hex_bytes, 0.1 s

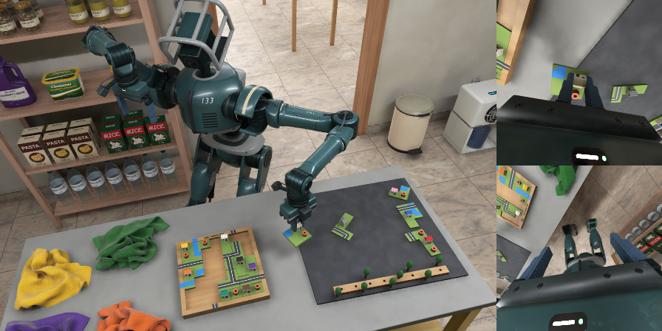R -405 685 987, 0 100 0, -87 0 49, 110. L 86 988 747, 0 100 0, 82 0 57, 21. Base. Camera 1090, -5 69 72, 100 8 0

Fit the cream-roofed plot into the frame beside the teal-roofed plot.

80080080080080080000083F6DA806802800863FF9800800800
